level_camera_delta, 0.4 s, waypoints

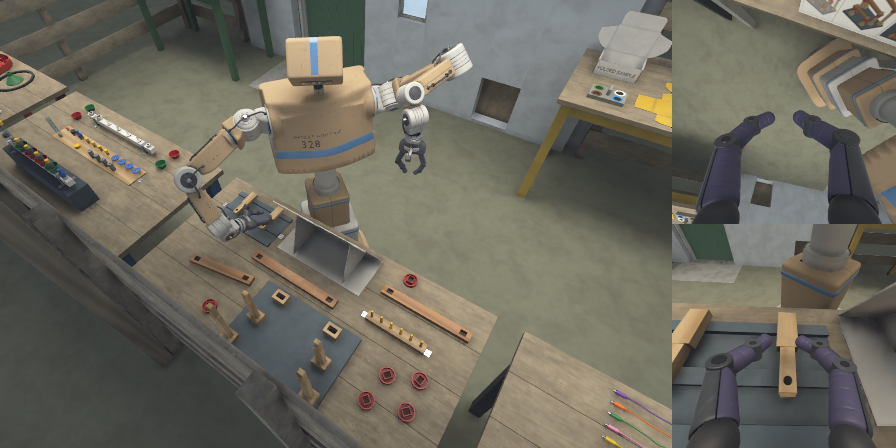R -363 1284 1060, 51 47 72, 82 -1 -58, 27, tips 0 -22 146, 0 21 147. L 236 996 1019, 5 100 -1, -96 5 28, 20, tips 0 19 146, 0 -18 147. Base. Camera 2200, -3 79 61, 100 4 0

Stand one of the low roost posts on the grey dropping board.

R504539495501499501500t500500500i500500500 L500500500500500500501t500500500i500500500 B500500500
